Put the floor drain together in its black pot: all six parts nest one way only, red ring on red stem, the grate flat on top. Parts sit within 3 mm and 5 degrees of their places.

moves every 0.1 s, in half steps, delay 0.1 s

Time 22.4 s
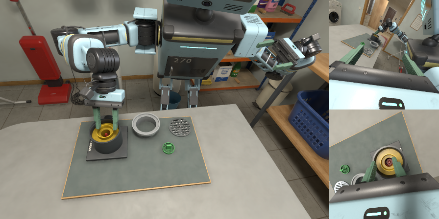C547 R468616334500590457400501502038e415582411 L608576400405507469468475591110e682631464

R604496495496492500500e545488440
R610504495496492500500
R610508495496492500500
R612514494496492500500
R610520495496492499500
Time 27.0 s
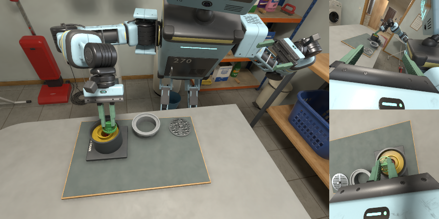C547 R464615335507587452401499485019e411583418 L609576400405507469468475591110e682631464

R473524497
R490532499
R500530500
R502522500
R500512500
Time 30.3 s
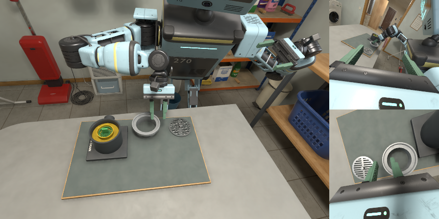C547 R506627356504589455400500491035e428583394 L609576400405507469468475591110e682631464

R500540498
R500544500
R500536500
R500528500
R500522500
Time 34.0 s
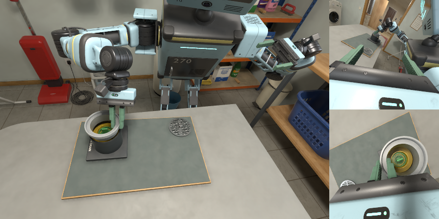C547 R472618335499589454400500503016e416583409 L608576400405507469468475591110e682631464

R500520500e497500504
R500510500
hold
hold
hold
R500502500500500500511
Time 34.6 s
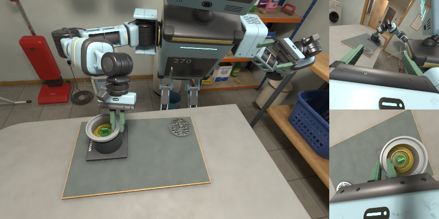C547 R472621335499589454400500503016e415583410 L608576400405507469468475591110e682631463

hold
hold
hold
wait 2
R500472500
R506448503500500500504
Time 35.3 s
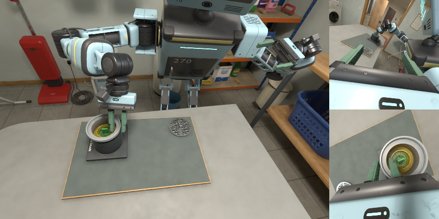C547 R472621335498589454400500503027e415583410 L608576400405507469468475591110e682631463

R528446513
R551462522500498500500
R578480531500496500500
R595494537500494500500e539484453
R604504540e548482450
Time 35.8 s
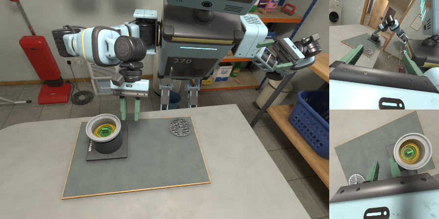C547 R485610340499589454400500501031e420579404 L608576400405507469468475591110e682631463

R604508542500496500500e556486445
R602514542500494500500e560494444
R602520540500494500500e566494446
R597532538500494500500e570498449
R595542537500494500500
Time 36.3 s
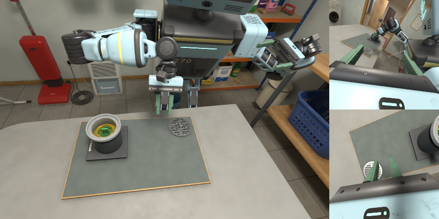C547 R516615352502589454400500496031e439576387 L608576400405507469468475591110e682631464

R581560532500494500500
R564574526502494500500
R538570515
R517554506500498498500
R504530501
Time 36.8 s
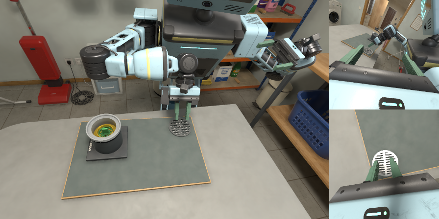C547 R530632358504589454400500492031e451584379 L609576400405507469468475591110e682631464

R500510500
hold
hold
R500522500
R502542500e504516500
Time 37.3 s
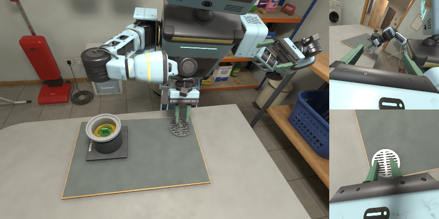C547 R530634358504589454400500492031e451586379 L609576400405507469468475591110e682631464

R502542500
R500528500
R500516500
hold
R500500500
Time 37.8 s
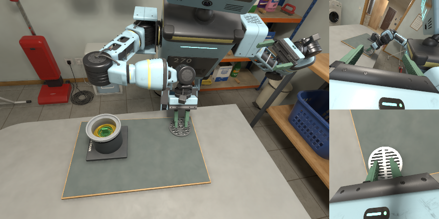C547 R531641358504589454400500492031e451589379 L608576400405507469468475591110e682631464

R500500500500500500469
hold
hold
hold
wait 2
R498472500
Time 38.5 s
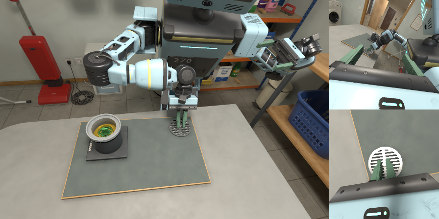C547 R531641358504589454400500492012e451589379 L608576400405507469468475591110e682631464

R496442499
R487416496
R475406493
R456408487e461446525
R437420480
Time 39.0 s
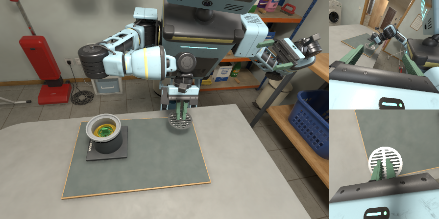C547 R528625357504589454400500491012e449581380 L609576400405507469468475591110e682631464

R422440473
R410458471
R403472468
R401484468
R399494468
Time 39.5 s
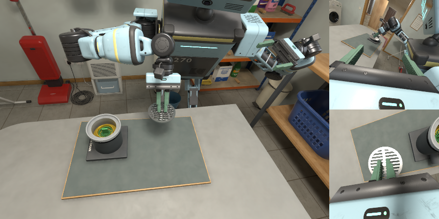C547 R503610349504589454400500491012e427577396 L609576400405507469468475591110e681631464

R401498466
R401500468
R406500469
R424498475
R447498482
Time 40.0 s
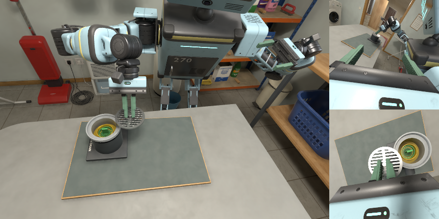C547 R477610341504589454400500492012e415581411 L608576400405507469468475591110e681631464

R475498491
hold
hold
hold
hold
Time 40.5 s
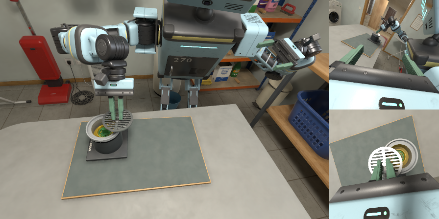C547 R472610339504589454400500492012e414581412 L608576400405507469468475591110e681631464

R471500490
R441502479
R439510479
R458520485
R481524492
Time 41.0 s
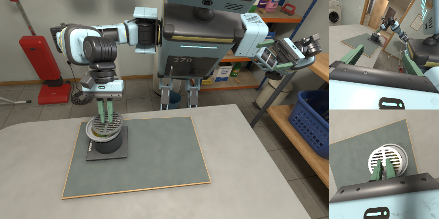C547 R462612335504589454400500491012e411583417 L608576400405507469468475591110e681631464

R496520499
R500512502
hold
R500500500
hold
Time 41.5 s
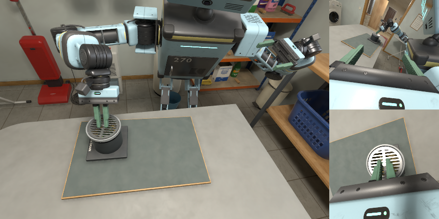C547 R461616335504589454400500492012e411584418 L608576400405507469468475591110e681631464

R500500500500500500514
hold
hold
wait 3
R500474502500500500534
R501446510
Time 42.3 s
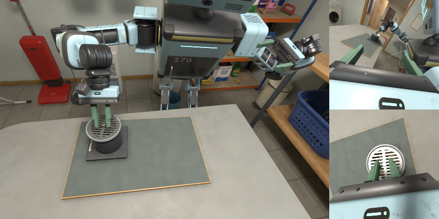C547 R461616335504589454400500492026e411584418 L608576400405507469468475591110e681631464

R508436533
R513440559
R515448575
R516458581
R514470567e489488528
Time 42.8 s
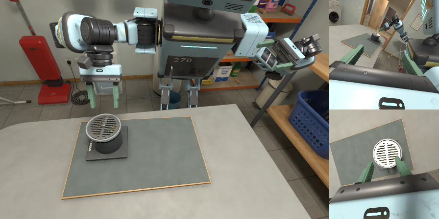C547 R463601346504589454400500492060e409580421 L609576400405507469468475591110e681631464

R510478549e493486521
R505490526
hold
hold
hold
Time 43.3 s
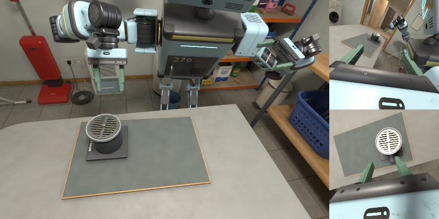C547 R465596357504589454400500492060e408578425 L608576400405507469468475591110e681631464

hold
hold
hold
hold
hold
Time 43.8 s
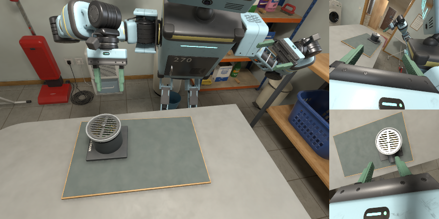C547 R465596357504589454400500492060e408578425 L608576400405507469468475591110e681631464

hold
hold
hold
hold
hold
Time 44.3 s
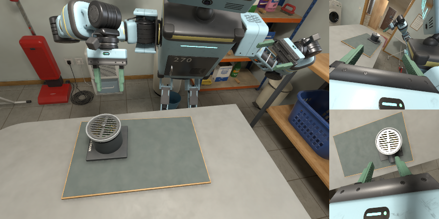C547 R465596357504589454400500492060e408578425 L608576400405507469468475591110e681631464

done
